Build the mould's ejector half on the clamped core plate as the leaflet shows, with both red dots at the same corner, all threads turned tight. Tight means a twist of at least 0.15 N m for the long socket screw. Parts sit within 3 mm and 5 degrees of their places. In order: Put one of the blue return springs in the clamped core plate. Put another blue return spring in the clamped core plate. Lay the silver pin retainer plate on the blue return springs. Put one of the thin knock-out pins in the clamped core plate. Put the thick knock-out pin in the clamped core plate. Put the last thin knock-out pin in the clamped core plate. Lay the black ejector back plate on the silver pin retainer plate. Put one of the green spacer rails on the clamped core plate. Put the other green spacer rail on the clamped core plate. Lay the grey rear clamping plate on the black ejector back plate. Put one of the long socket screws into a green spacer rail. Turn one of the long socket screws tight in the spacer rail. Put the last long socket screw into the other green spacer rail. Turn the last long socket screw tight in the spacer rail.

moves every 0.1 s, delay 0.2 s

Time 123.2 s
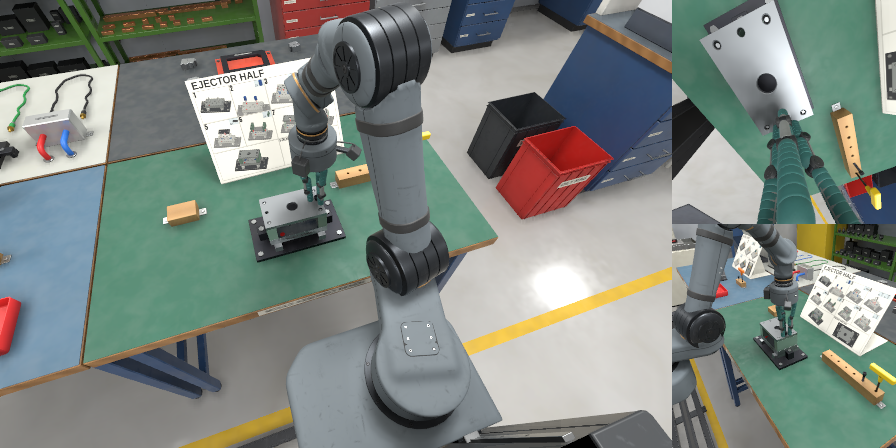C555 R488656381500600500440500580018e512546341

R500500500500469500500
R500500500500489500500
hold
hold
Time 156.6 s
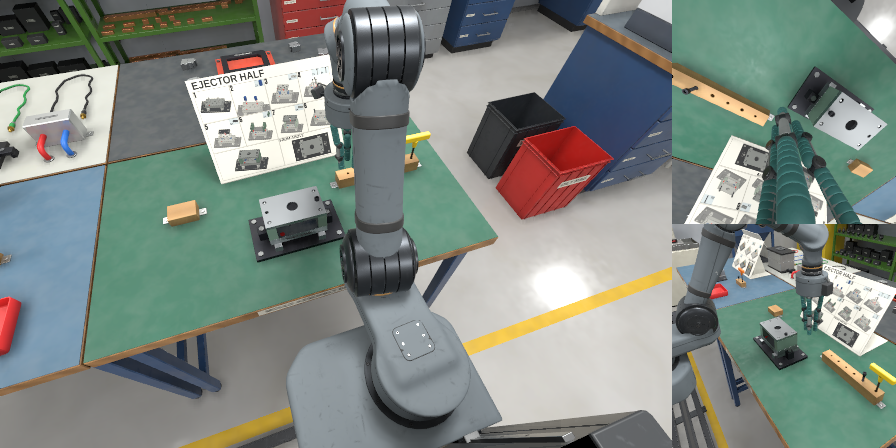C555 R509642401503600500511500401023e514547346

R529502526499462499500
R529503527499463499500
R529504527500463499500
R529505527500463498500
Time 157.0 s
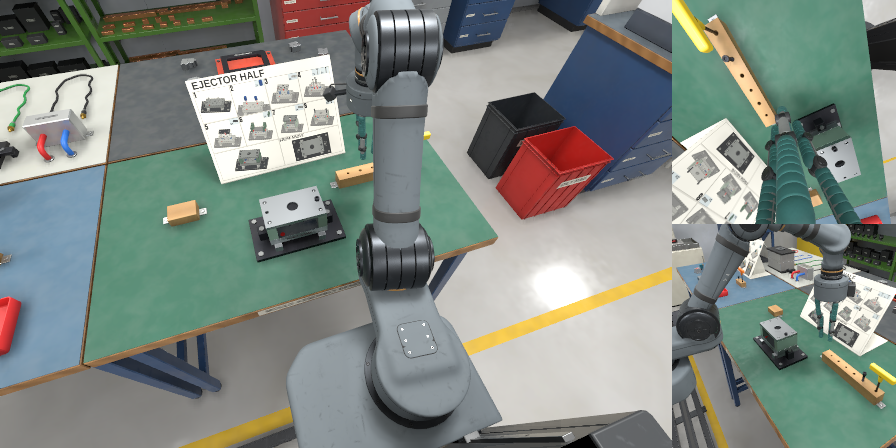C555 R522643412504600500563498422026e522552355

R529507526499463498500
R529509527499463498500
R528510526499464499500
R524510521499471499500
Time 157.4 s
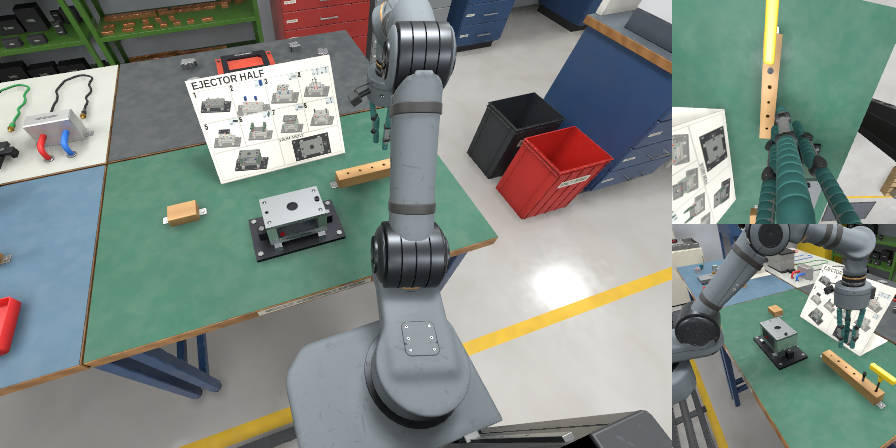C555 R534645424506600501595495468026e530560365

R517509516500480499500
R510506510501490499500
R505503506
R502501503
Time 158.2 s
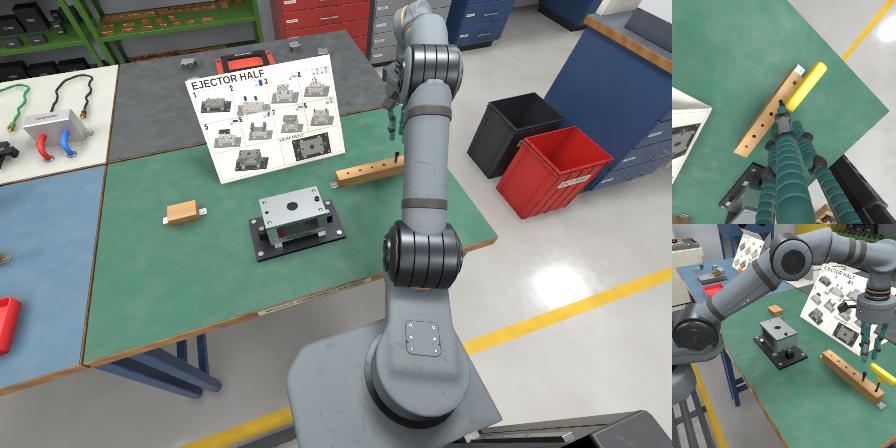C555 R546651435506600502599493514026e538571374

hold
R501507501
R501515501
R501520502
R503524501
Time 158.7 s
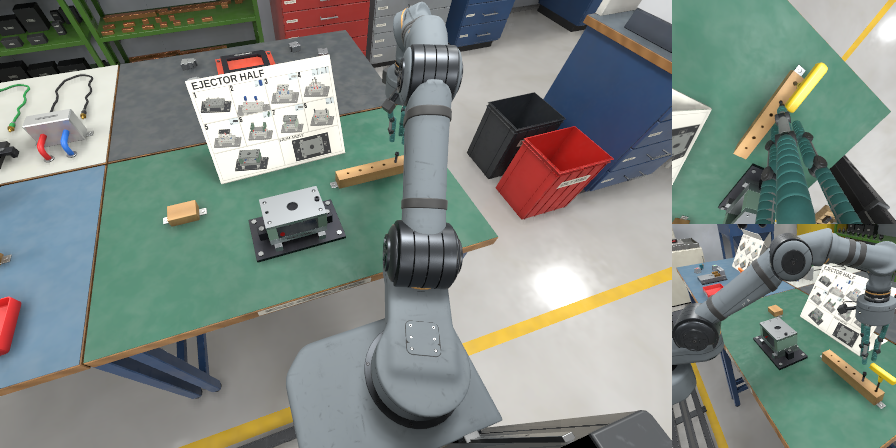C555 R546652435507600502599493514026e538571375

R506530501
R507537501
R508541501
R503522503
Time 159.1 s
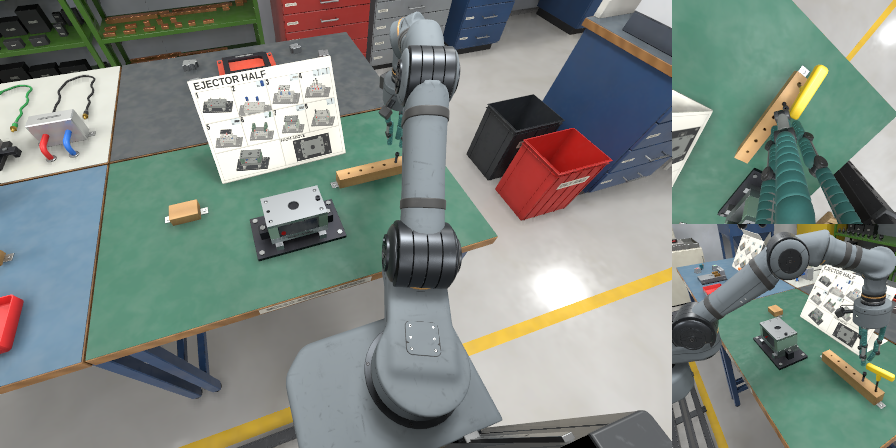C554 R546655437507600505599492513027e538572377

R500506497
R499503498
hold
R501502502
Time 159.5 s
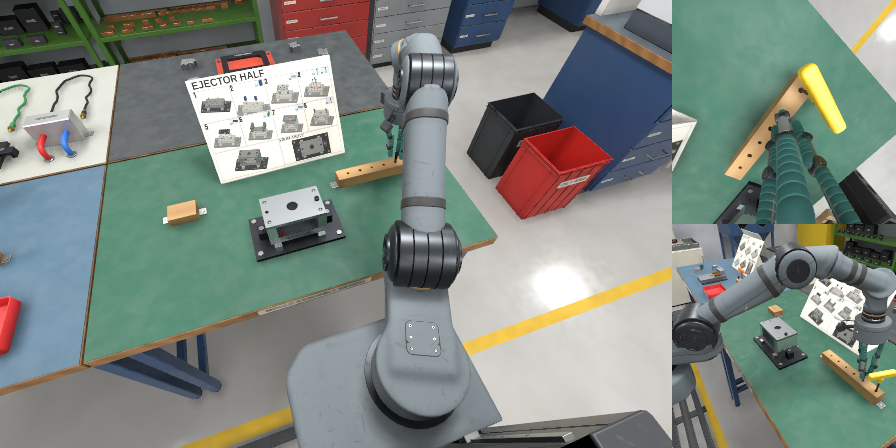C554 R547667436507600502599493514025e539576378

hold
R500499499500500500481
hold
hold
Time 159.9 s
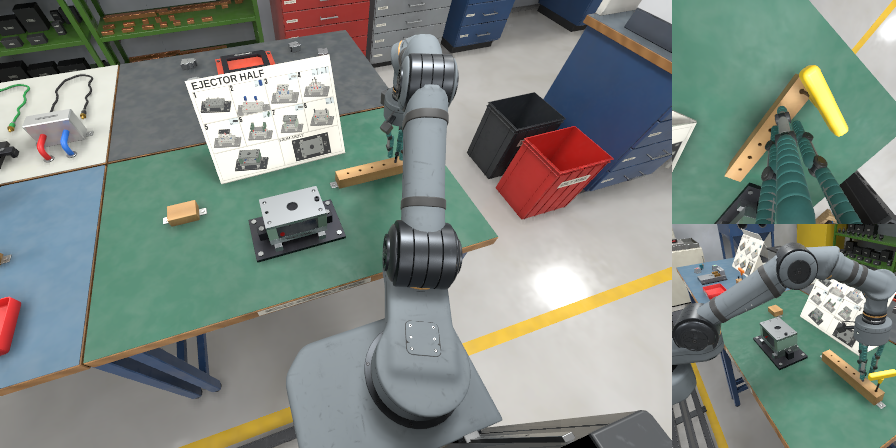C555 R547668435507600502599493514026e539576378

hold
hold
hold
hold
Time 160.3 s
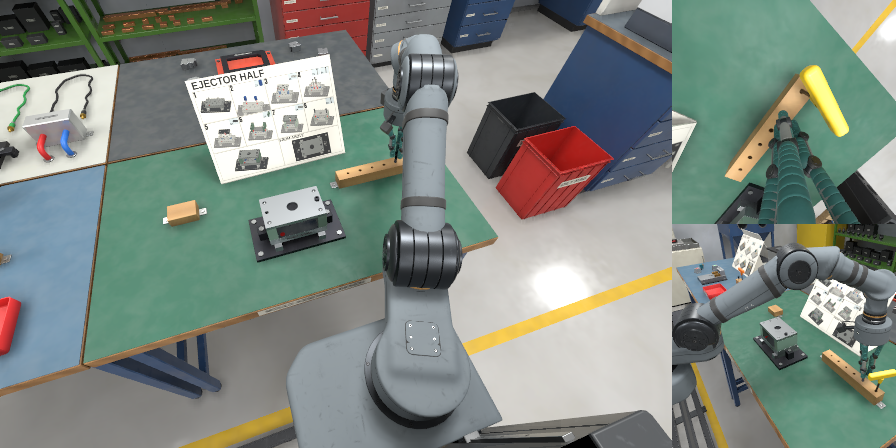C555 R547668435507600502599493514012e539576378

hold
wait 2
R500496500
R500491500
R498483499
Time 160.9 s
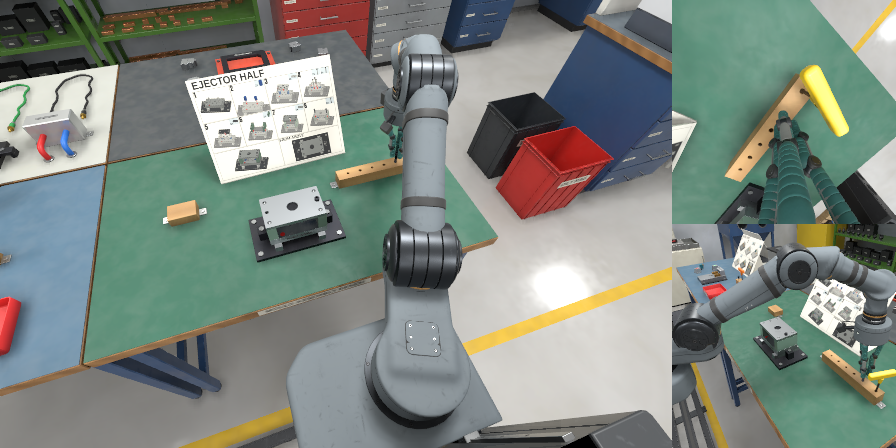C555 R547668435507600502599493514012e539576378

R497476499
R496472498
R495471498500499500500
R494476496499494500500
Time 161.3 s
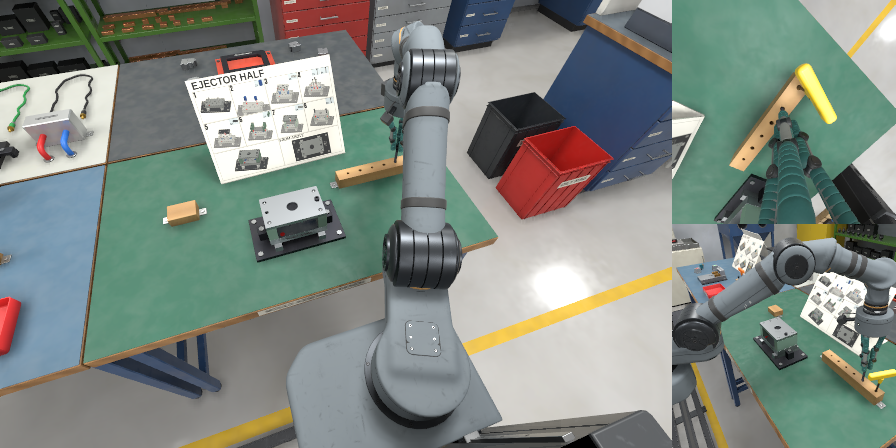C555 R547659435507600503599493513012e538574376

R491481493498487500500
R483483488498477500500
R474483482498468500500
R468483477498464500500
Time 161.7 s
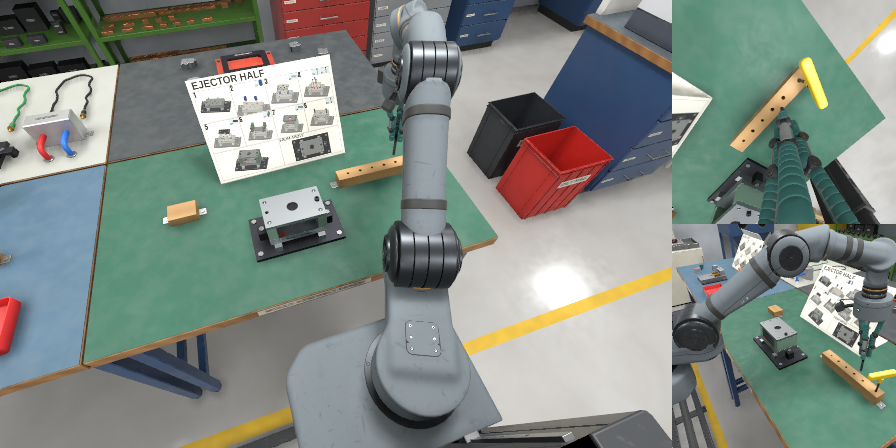C555 R544650433506600502597493523012e537569373

R465486475497463500500
R463489474497463500500
R461491473497463500500
R461492472497463500500
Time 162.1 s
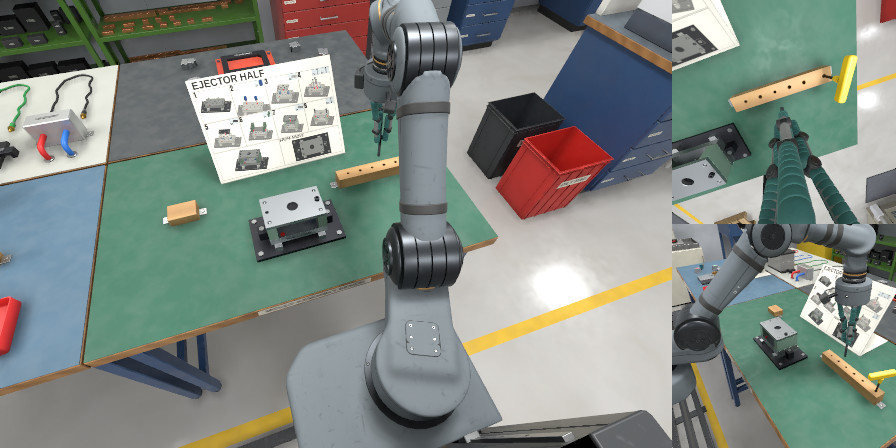C555 R529642423505600503567495574012e531559364

R460493472497463500500
R459495472497462500500
R459496471498462500500
R458496470498463501500
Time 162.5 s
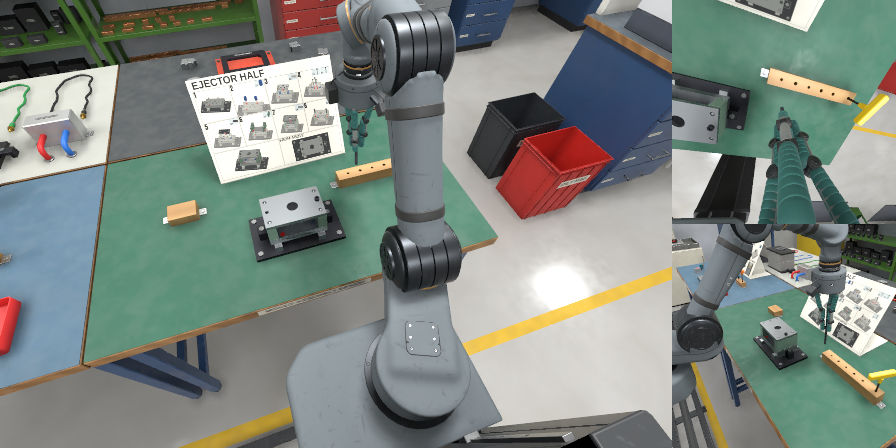C555 R511639411503600502516497599012e524552355

R458496470498463501500
R457497470498463500500
R457498470498463500500
R457499470499463501500
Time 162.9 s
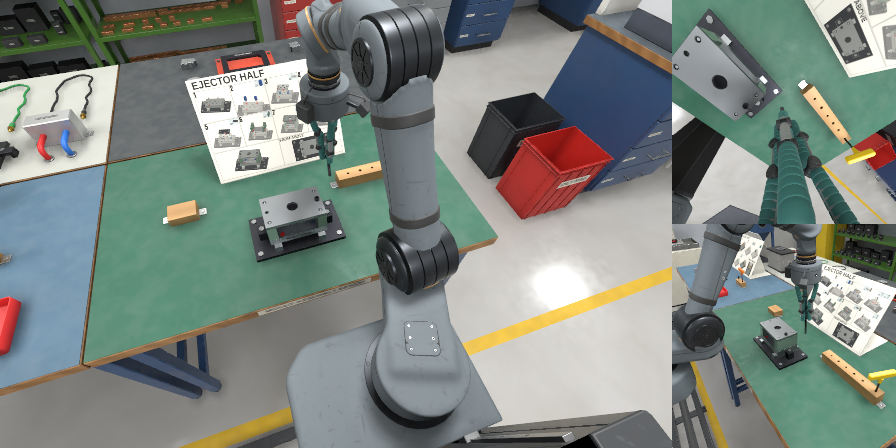C555 R493637398502600501459499591012e518548347

R457500470499463501500
R458500470499464501500
R460501472499466501500
R468502477499473501500
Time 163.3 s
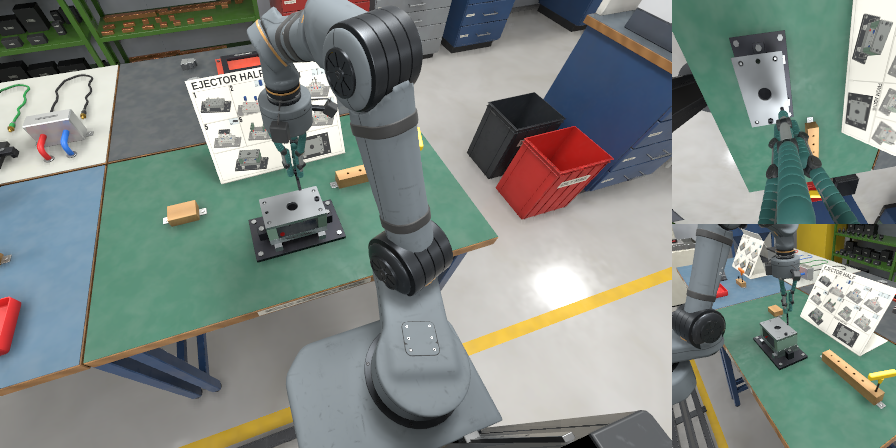C555 R474637385501600501416500555012e510547341

R476502483500482501500
R486501490500492501500
R493501495
R497501498
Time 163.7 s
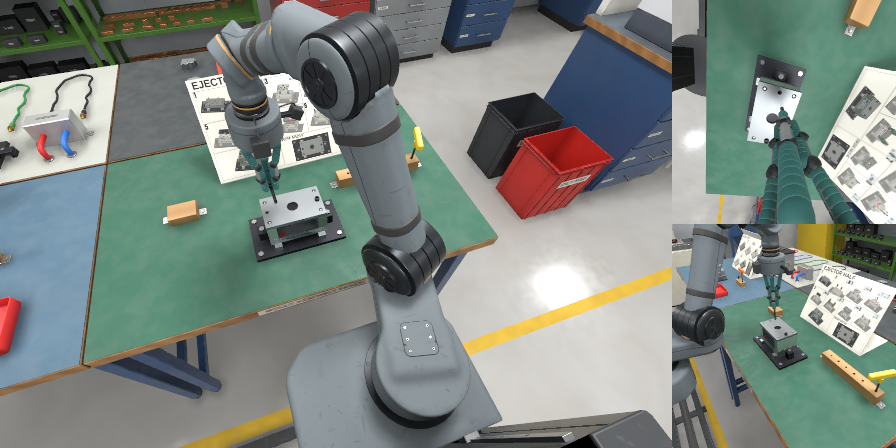C555 R461638376500600500402500522012e503547337

R499500500500500500500
R500500500
R500500500
hold
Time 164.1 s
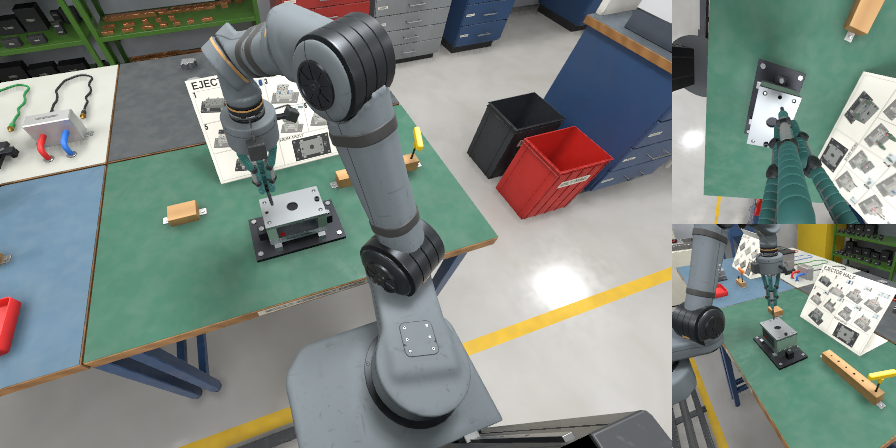C555 R460638375499600500402499521012e502547337

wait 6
R497500497499500501500
R494500493499500502500
R494500492499500502500
R495501493499500502500
R497503496499500502500
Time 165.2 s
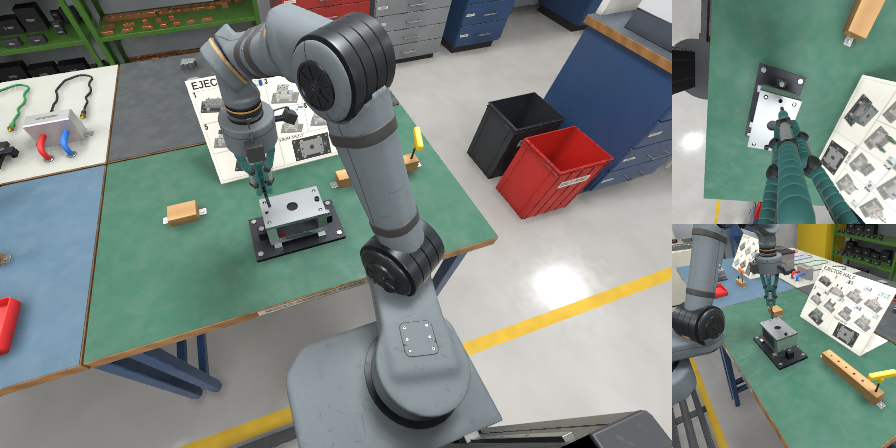C555 R458638373498600499402498521012e502547336

R499503499
R500502500
R500502500
R500504500
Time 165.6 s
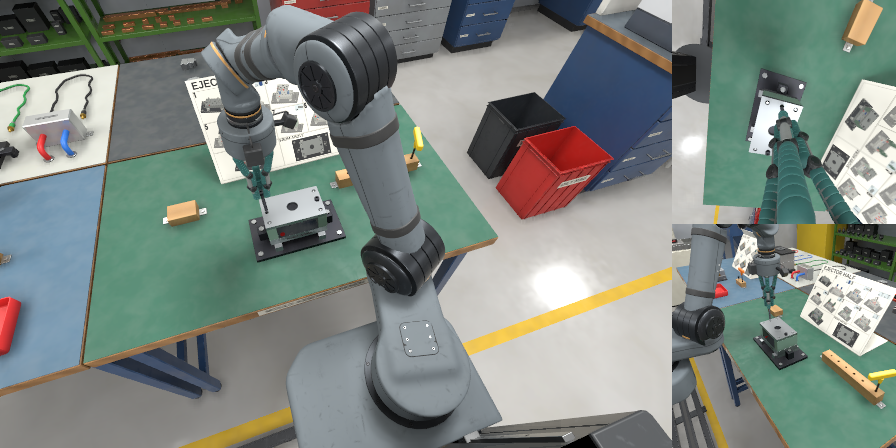C555 R457639371496600498402496521012e503547336

R500508500
R500514500
R500518500
R500519500
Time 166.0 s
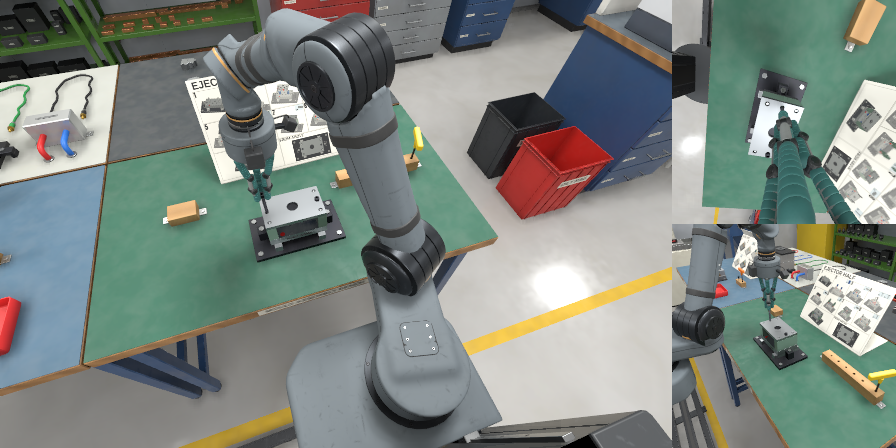C555 R457642372496600498402496521012e502547336

R500518500
R500516500
R500514500
R500513500
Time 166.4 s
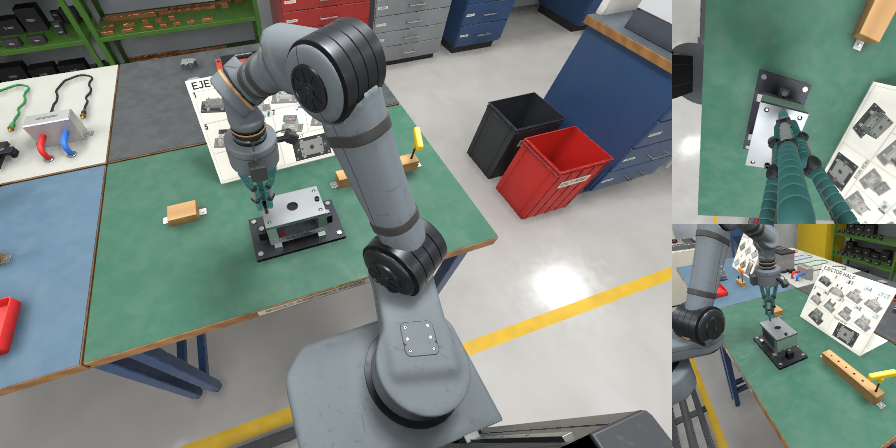C555 R457650371496600498402496521012e500549338

R500511500
R500506500
hold
hold
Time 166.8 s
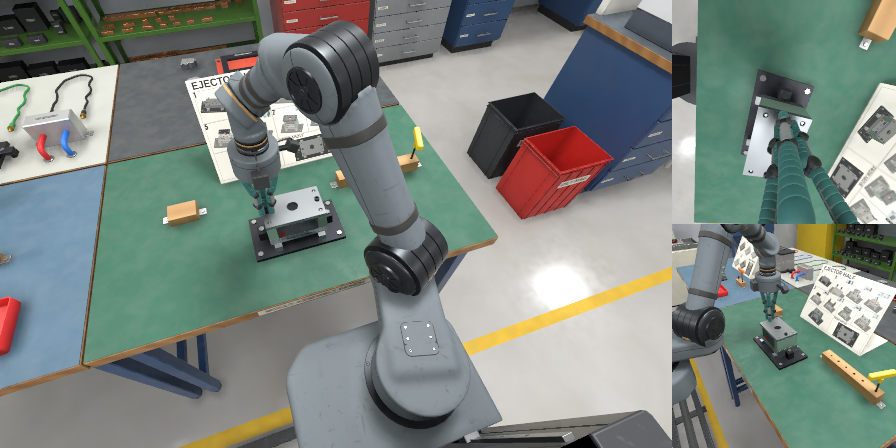C555 R457655372496600498402496521012e499550340

hold
R501499499501500498500
R500499499502504496500
R500499499501522497500
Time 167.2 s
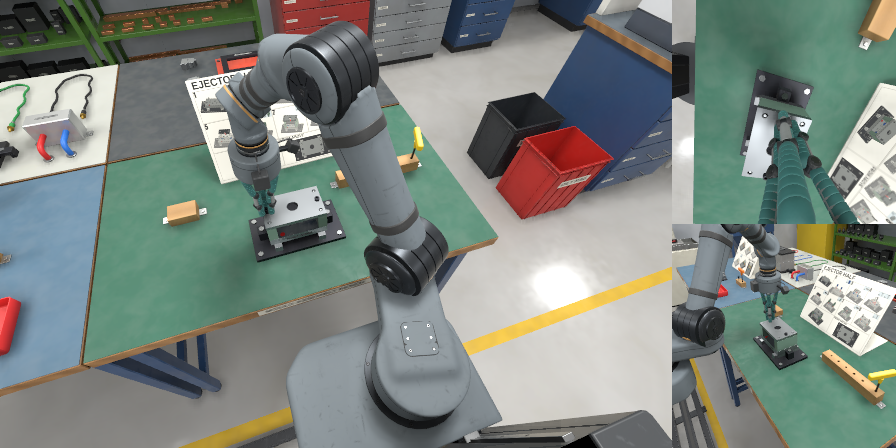C555 R457656372496600498402496521012e499551340

R500499499499541499500
R501499499499550500500
R501499499499552500500
R501499499499552501500
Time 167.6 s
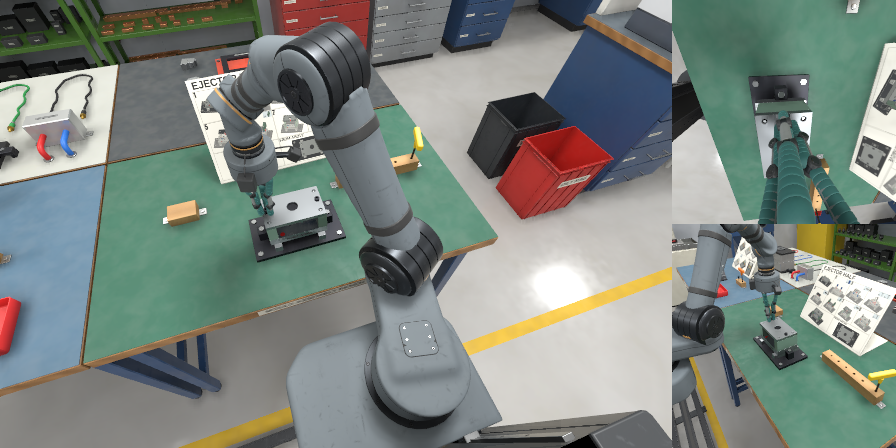C555 R457656372499600500420499560012e496550339

R501499499499552501500
R501499499499552500500e500501500
R501499499499552500500
R501499499499552501500
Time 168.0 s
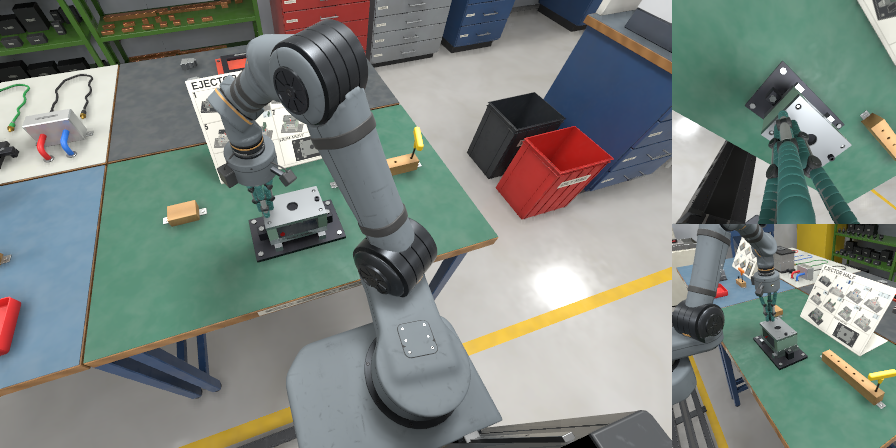C555 R457656372499600501486499599012e495550339

R501499499499552501500
R501499499499551500500
R501499499499552500500
R501499499500552500500
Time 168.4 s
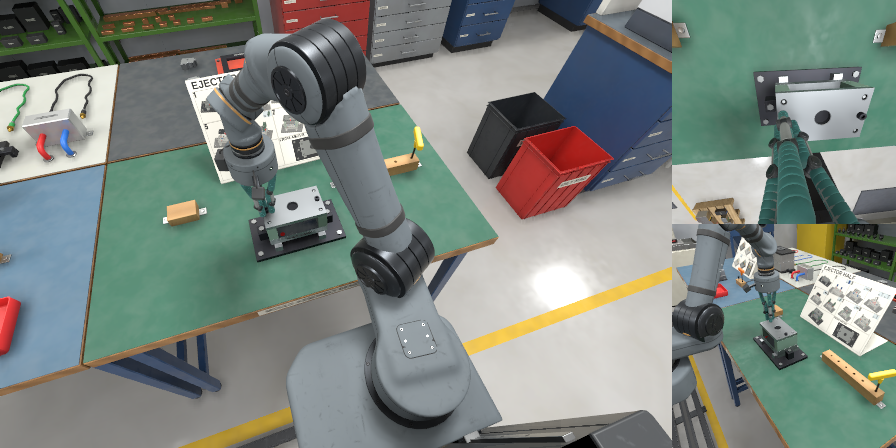C555 R457655372500600501553500585012e495549338

R501499499500552500500
R501499499499552501500
R501499499499552501500
R501499499499552500500
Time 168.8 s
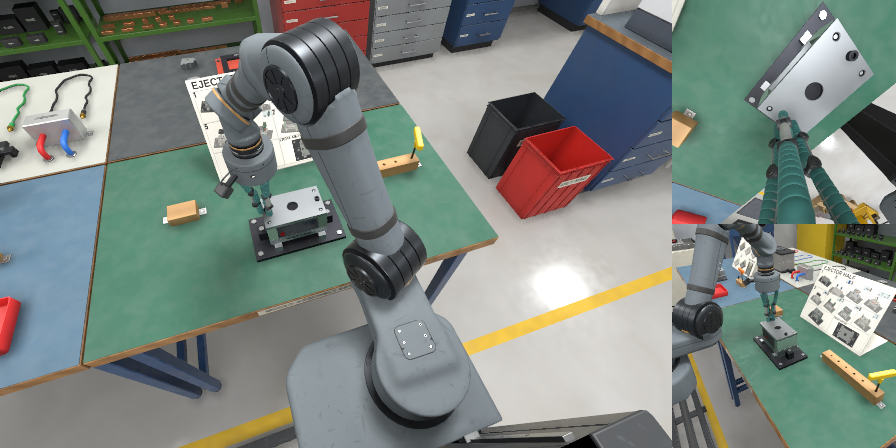C555 R457655372500600501599499513012e493549338

R501499499500552500500
R501499499500552500500
R501499499499551500500
R501499499499552500500
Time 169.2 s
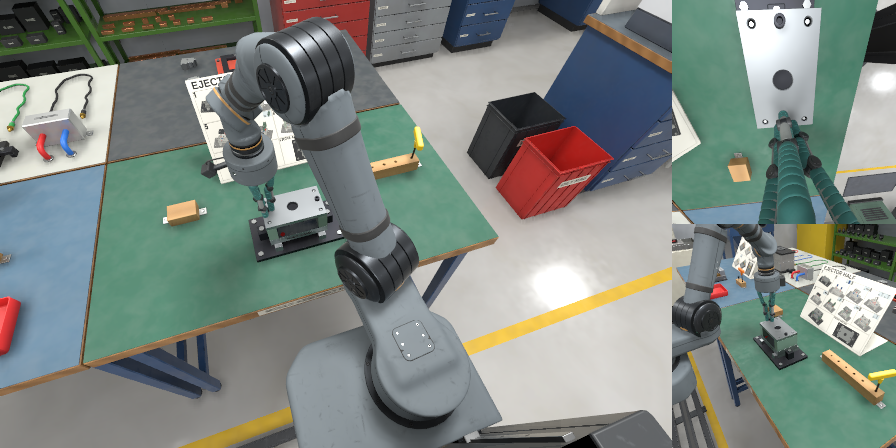C555 R457656372500600500579500438012e492548337

R501499499500552500500
R501499499500552500500
R501499499499552500500
R501499499499552500500
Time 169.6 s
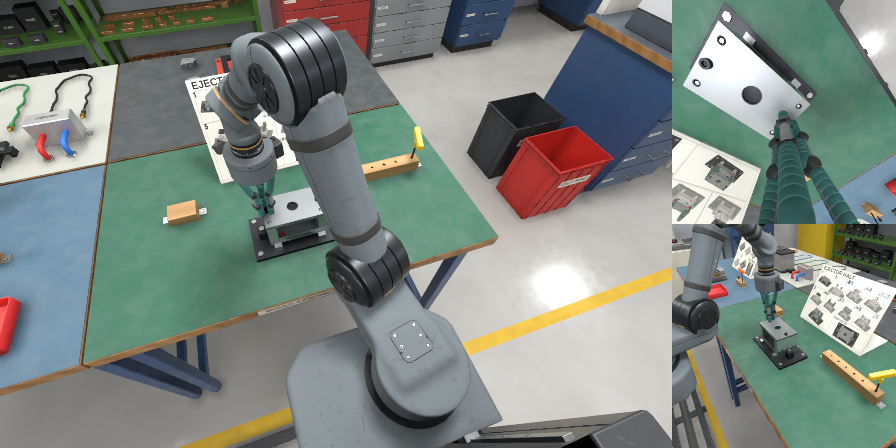C555 R457656371500600500521500402012e489548336

R501499499500552500500e499499499
R501499499500552500500
R501499500499548501510
R501499499499530500506
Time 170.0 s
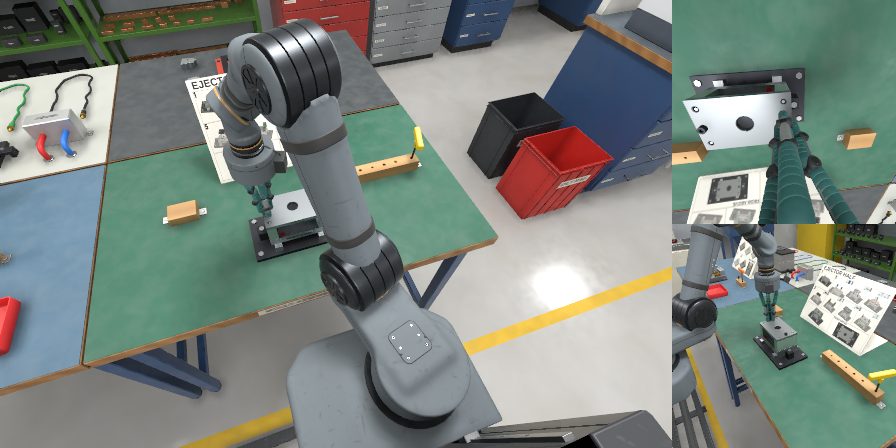C555 R457656372500600500437500422012e488548335

R501499499500510500500
hold
R500501501500496500500
R500501501500477499500
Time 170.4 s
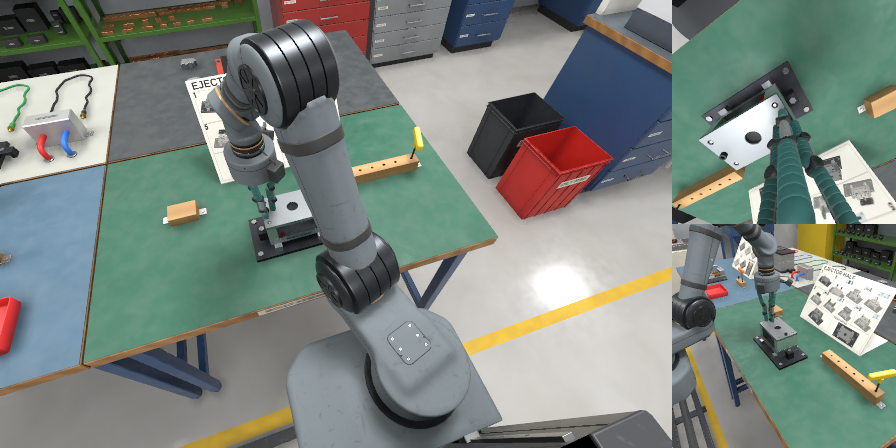C555 R457655371499600500414499450018e487547334

R500500500500456499500
R500499500500447500500
R500500500500446500500
R500500500500446500500
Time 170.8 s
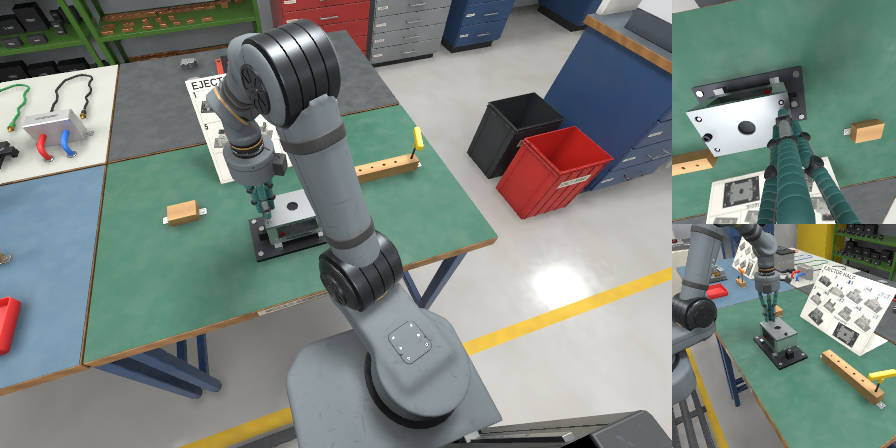C555 R457656371501600499444500417018e488548335

R500500500500446500500
R500500500500446500500
R500500500500446500500
R500500500500446500500
